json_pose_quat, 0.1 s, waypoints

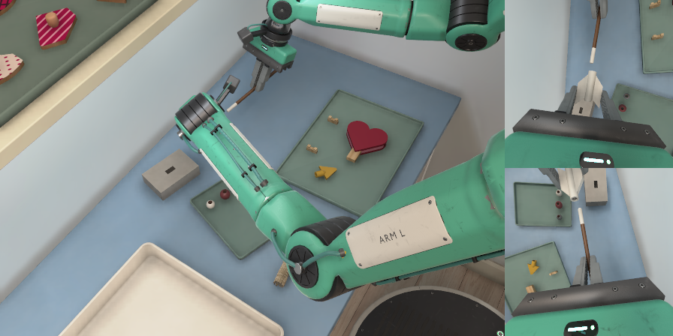R 689 -110 191, 17 30 -94, 98 -14 13, 6. L 705 54 185, 36 -50 -79, -88 11 -47, 45. Base. Camera 176 633 1033, 36 -50 -79, -83 -55 -3
{"right": {"position": [0.689, -0.110, 0.191], "rotation": [0.060, -0.737, -0.652, -0.165], "gripper": 0.006}, "left": {"position": [0.705, 0.054, 0.185], "rotation": [0.015, 0.583, -0.745, 0.324], "gripper": 0.045}, "base": [0.000, 0.000, 0.000]}

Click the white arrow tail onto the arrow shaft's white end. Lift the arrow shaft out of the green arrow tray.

{"right": {"position": [0.686, -0.104, 0.191], "rotation": [0.061, -0.738, -0.651, -0.166], "gripper": 0.000}, "left": {"position": [0.705, 0.055, 0.184], "gripper": 0.035}, "base": [0.001, 0.000, 0.000]}
